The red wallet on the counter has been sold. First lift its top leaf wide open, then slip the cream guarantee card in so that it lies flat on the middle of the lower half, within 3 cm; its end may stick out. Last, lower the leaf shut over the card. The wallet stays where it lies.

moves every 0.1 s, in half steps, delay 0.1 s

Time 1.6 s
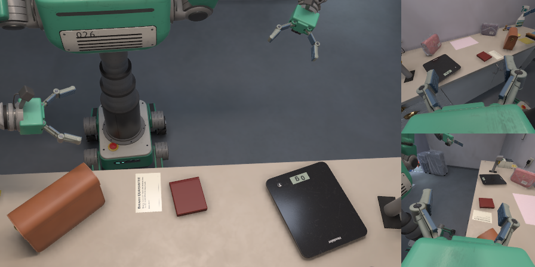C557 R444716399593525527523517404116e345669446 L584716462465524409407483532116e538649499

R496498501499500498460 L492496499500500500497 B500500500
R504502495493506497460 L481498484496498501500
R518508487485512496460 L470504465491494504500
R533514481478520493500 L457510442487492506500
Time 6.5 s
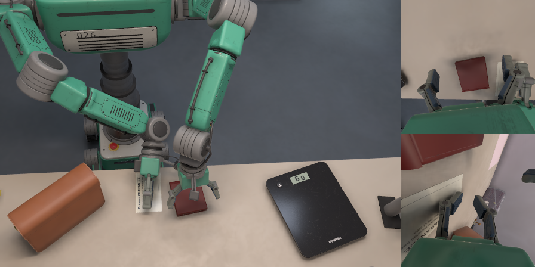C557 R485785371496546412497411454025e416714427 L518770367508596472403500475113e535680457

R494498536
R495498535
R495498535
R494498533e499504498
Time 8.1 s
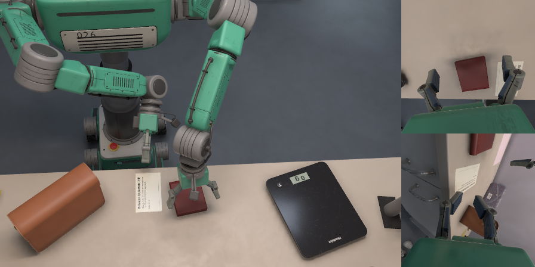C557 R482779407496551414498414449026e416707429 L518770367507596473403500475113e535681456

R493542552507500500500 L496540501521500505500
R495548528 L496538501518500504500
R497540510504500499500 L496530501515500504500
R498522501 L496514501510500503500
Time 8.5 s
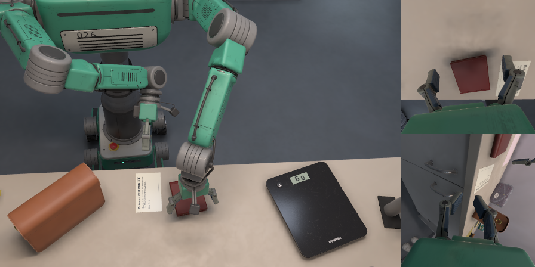C557 R481786419497555416498416445026e420711430 L518779367504599487403500475113e536691450

R498508501 L497502502
L498496504
hold
R497492500
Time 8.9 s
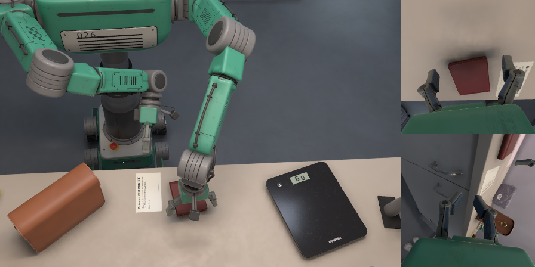C557 R481790419496556417497417444026e421713430 L517781367502600492403500475113e535694448

R499476488
R500458476497500500500
R502444452494500499500
R503442429493500500500
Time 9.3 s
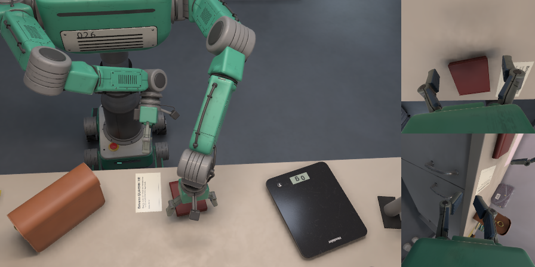C557 R482786416497555417497417445026e419710430 L517781367502600491403500475113e535694448

R504458406493502500500
R505480393493500500500
R508492387
R508496387494500499500
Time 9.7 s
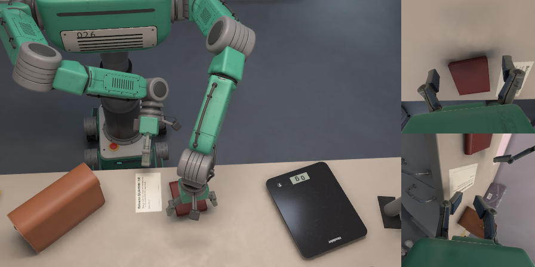C557 R483778398496551414497414449026e414706428 L517781367502600491403500475113e535694448

R507498389493500500500
R506504398493498500500
R505522430
R500538466
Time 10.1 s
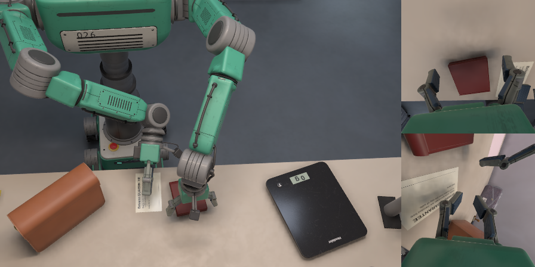C557 R485778375495548412498412452026e413711426 L517781367502600491403500475113e535694448

R500542493
R498530501
R500514503
hold
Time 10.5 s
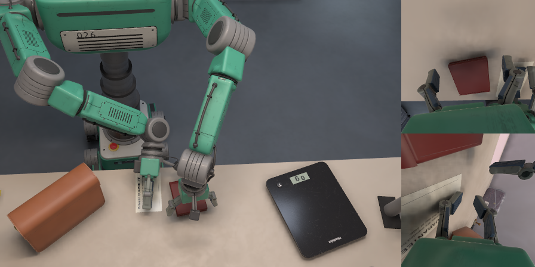C557 R485785370496547412498412453025e414717426 L517781367502600491403500475113e535694448

R498502501500500500500
hold
R498500504
R496500512
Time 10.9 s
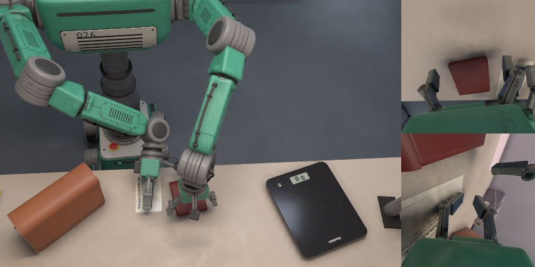C557 R486786370496547412498412453024e415717426 L517781367502600491403500475113e536694448

R495500523
R495500531
R495500531
R497500520
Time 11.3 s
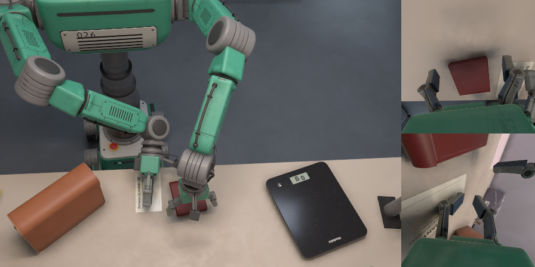C557 R485786373496547412498412453023e415716426 L517781367502600491403500475113e536694448

hold
hold
R497478507
R498460511504500499500
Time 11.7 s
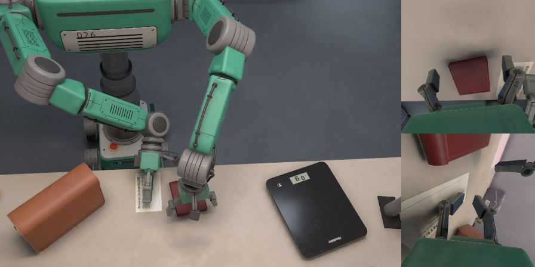C557 R485786375496547412498412453023e415716426 L517781367502600491403500475113e535694448

R496456530513500498500
R495472552523500498500
R496488567533500498500
R495500572536500499500
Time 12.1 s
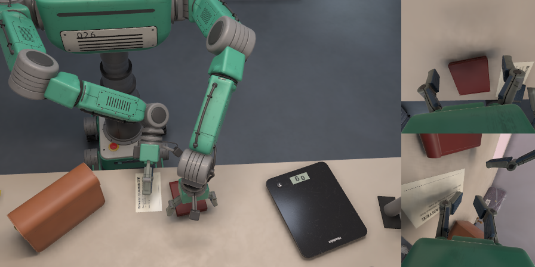C557 R485780381497554416497416446026e412710426 L517781367502600491403500475113e536694448

R496506577538500498500e477506489
R496506577538500498500
R495506572538500498500
R495506565533500498500
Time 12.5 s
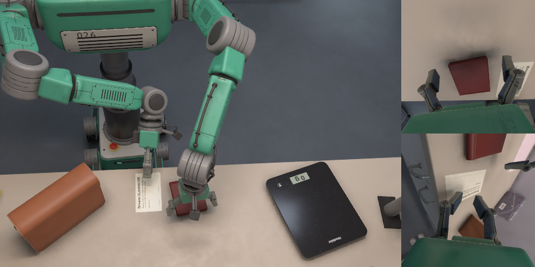C557 R484781396498574433497433426026e407709424 L517781367502600491403500475113e536694448

R497506554527500500500
R498502538519500499500
R498498521510500500500
hold
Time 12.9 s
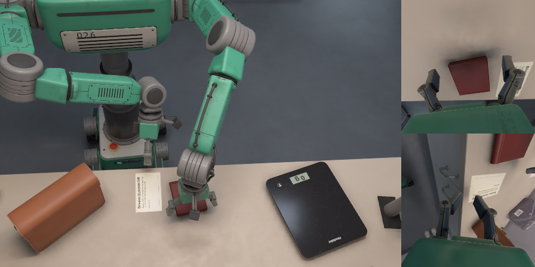C557 R484782407498586449496448414026e405710423 L517781367502600491403500475113e536694448

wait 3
R497498502500500500540
R497498502500500500540
R497496502500500500540
R498496501500500500540
R498496501499500498540
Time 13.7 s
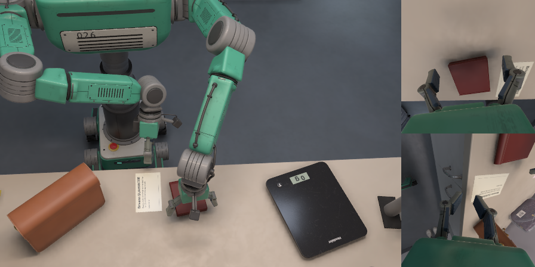C557 R484782408498587450497450413026e405710423 L517781367502600491403500475113e536694448

R498498501499500498540
R497498502500500500540
R497496502500500500540
R497496502500500500540
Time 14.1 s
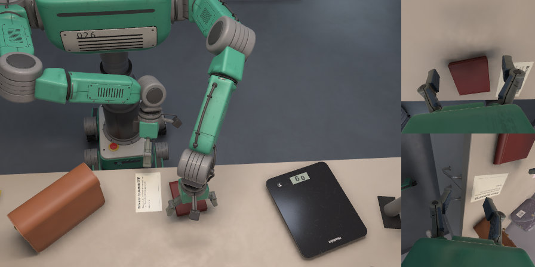C557 R484782408498586450497450414066e405710423 L517781367502600491403500475113e536694448

R498496501500500500540
R498498501500500500526
hold
hold
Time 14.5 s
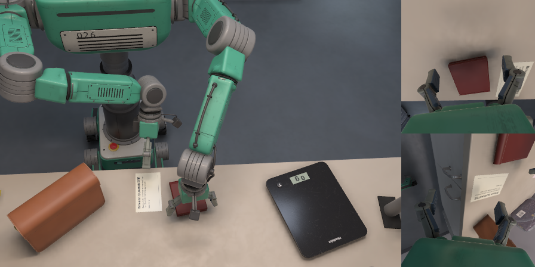C557 R484782408498587450497450414106e405710423 L517781367502600491403500475113e536694448

hold
R497496502
hold
R497498500
R499512488
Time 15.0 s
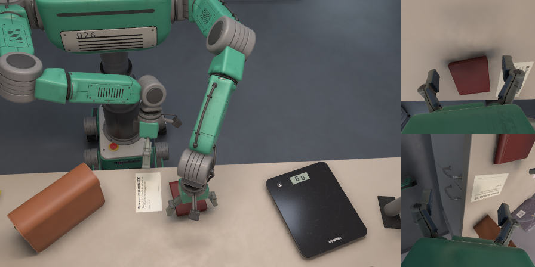C557 R484782408498586450497450414116e405710423 L517781367502600491403500475113e536694448

R499528478
R500540473
R502544472
R499548478
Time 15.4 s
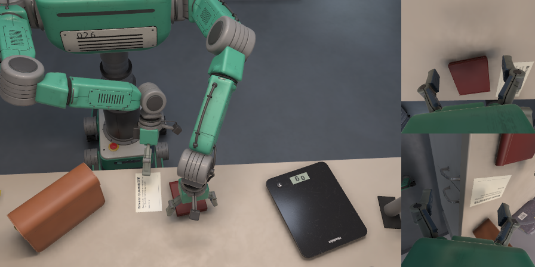C557 R484788404498587450497450414116e405714422 L517781367502600491403500475113e536694448

R499550488
R499542496
R500528503
R498512514
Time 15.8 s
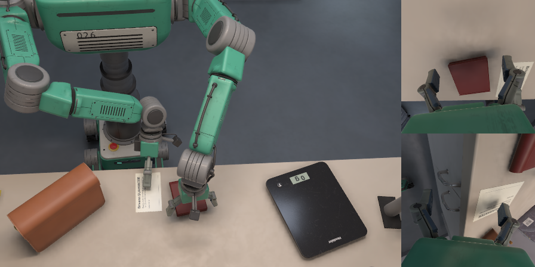C557 R485798400498587450497450413116e407720422 L517781367502600491403500475113e536694448

R494502526
R494496533
R493496535
R494496533
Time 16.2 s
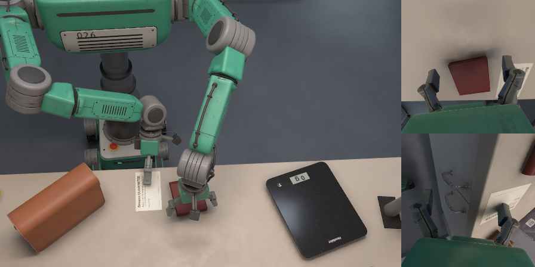C557 R484800404498586450497450414116e407720422 L517781367502600491403500475113e536694448

R494498533
R494498533
R495496531e499508498
R497496520e502510499
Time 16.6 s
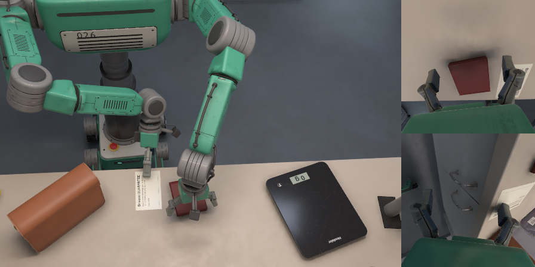C557 R483800411498586450497450414116e408719422 L517781367502600491403500475113e536694448

hold
hold
hold
hold
R499486496
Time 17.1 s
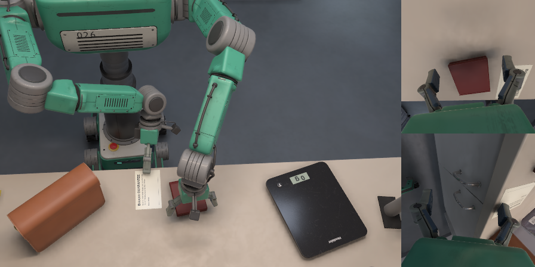C557 R483800413498586450497450414116e408720422 L517781367502600491403500475113e535694448

R500476486
R501478467
R501490453
R500502456
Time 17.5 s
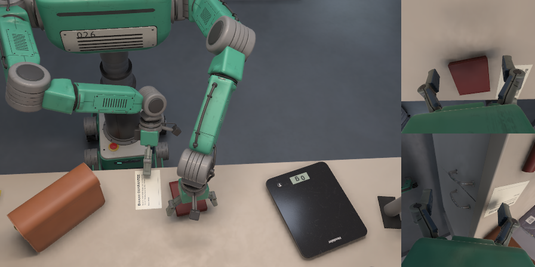C557 R484797408498586450497450414116e407719422 L517781367502600491403500475113e535694448

R500510468
R500516486
R500516500
R497510517
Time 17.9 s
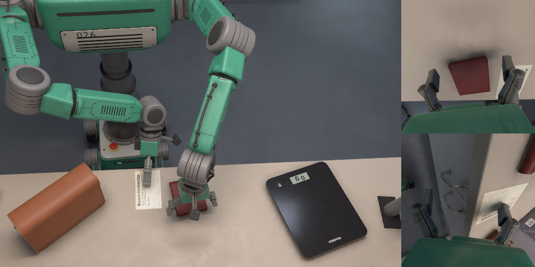C557 R484800402498587450497450413116e407721421 L517781367502600491403500475113e535694448

R496504530
R493502539
R494502543
R495502541
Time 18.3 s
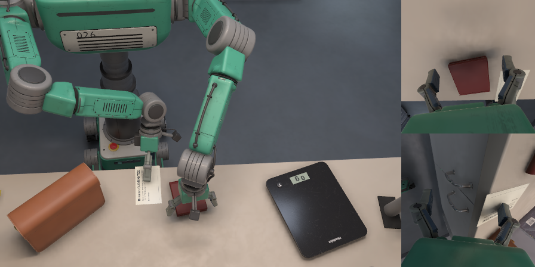C557 R484800407498586449497449414116e407721422 L517781367502600491403500475113e535694448

R495502538
R495502528
R496500515
R496486508499502498500
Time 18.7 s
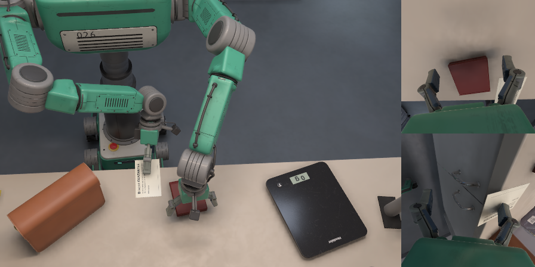C557 R483800413498586449497449414116e408720422 L517781367502600491403500475113e536694448

R496472508493502500500
R496466508478500501500
R495470511468500500500
R494476512462500502500
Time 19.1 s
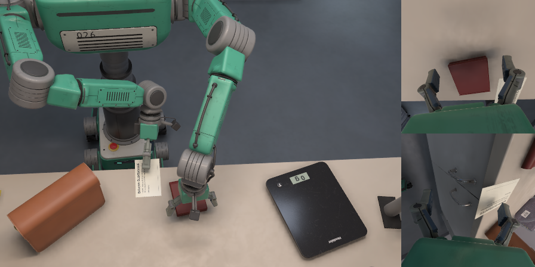C557 R483796414498580440497440420116e410717423 L517781367502600491403500475113e536694448

R493478510462500502500
R493480510462500502500
R493480510464500501500
R494484509471500501500
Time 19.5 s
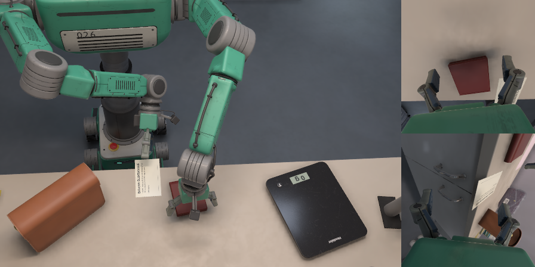C557 R482792416497562422497421438116e417713428 L517781367502600491403500475113e535694448

R495488506478500501500
R497492502
hold
hold
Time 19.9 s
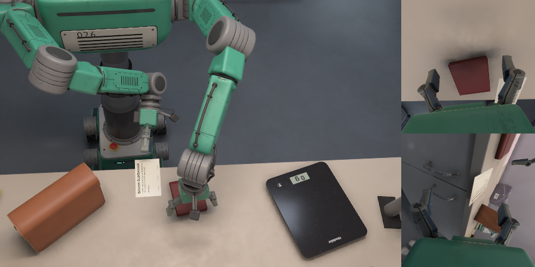C557 R481790416497551414498414449116e423712432 L517781367502600491403500475113e535694448

hold
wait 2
Le515522494
Le534532496
Le540540494
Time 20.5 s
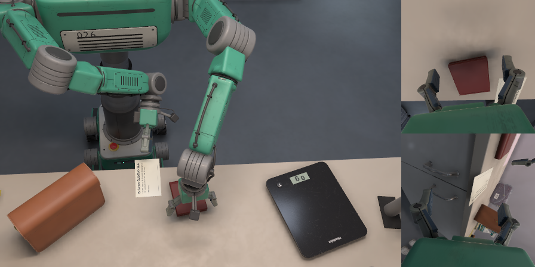C557 R481790416497552414498414448116e422712432 L517781367502600491403500475113e536695448

Le537540493
Le534544493
Le533546494
Le530550494
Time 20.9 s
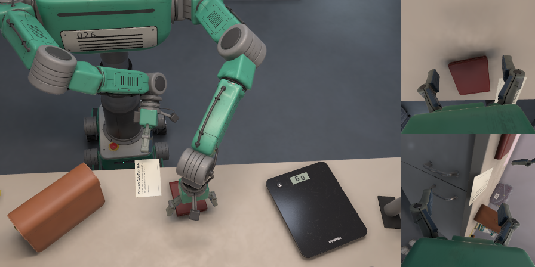C557 R481790416497552414498414448116e422712432 L518781367502600491403500475113e545701448

Le523544494
hold
hold
hold
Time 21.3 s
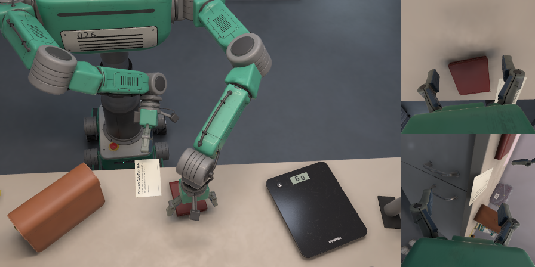C557 R481790416497552414498414448116e422712431 L518781367502600491403500474113e550708448

R500498493496500501460 L498508501
R500500483490500500460 L502520499
R501500474487500499460 L502524499
R502500472487500499460 L500520500
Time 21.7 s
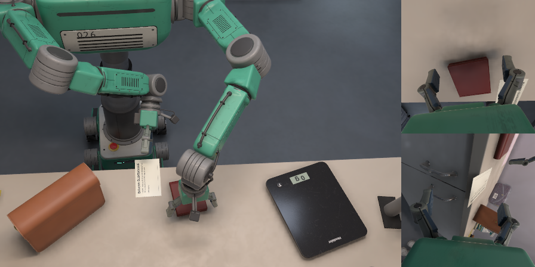C557 R482790415497549413498413451109e423712432 L518784367502600492403500475113e550709447

R503500476488500501460e503518498 L497514502
R502500482488498501460e497524492 L498512504
R497498490493500500460 L497506502
R497496495497500500461 L497502502
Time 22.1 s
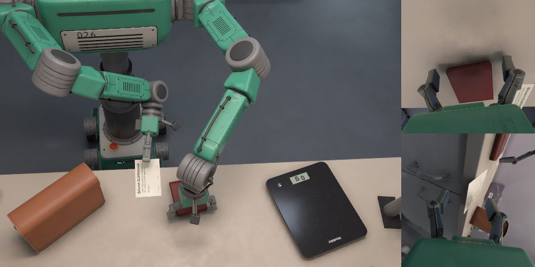C557 R483791409497541409498409459065e424715432 L518788367502600491403500475113e550711447

hold
hold
hold
hold
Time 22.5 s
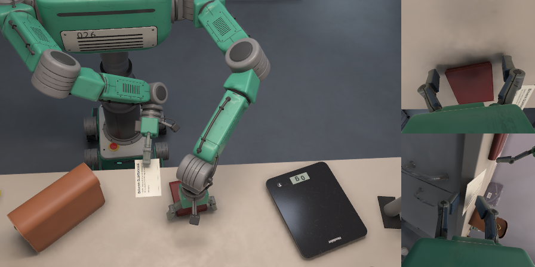C557 R482791409497540409498409460027e424716431 L518788367502600491403500475113e550711447

hold
R497498502500500500474 L500496503500500500473
hold
hold
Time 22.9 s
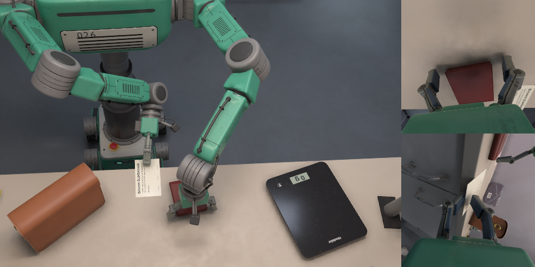C557 R482791409497540409498409460002e424716431 L518788367502600491403500475113e550711447

R498498501 L497496502
hold
hold
hold
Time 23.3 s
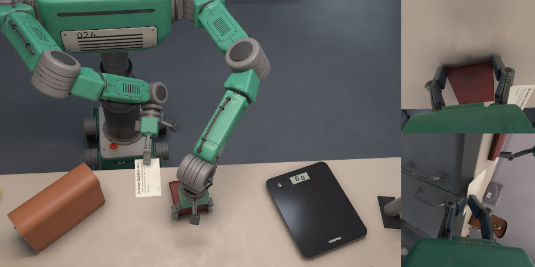C557 R482791409497540408499408460001e424716432 L518788367502600492403500475089e550711447

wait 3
R498480501 L498490501492500496500
R498458501 L500482503484500494500
R492434496 L497470507475500493500e527472520
R484424487 L497464510470500492500
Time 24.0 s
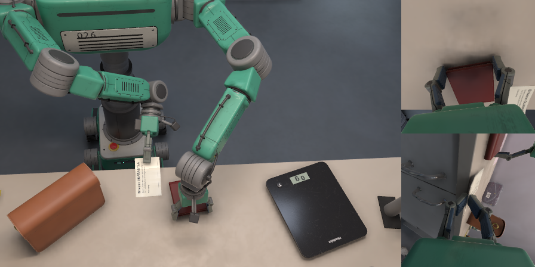C557 R483787408497541409498409459001e423713431 L518787366504599486403500475089e551709448

R469424470500498500500 L495462511464500491500
R458430458501494502500 L494462512463500489500
R456438455502484503500 L493462515463500489500
R461444459505474504500 L493462517464500491500
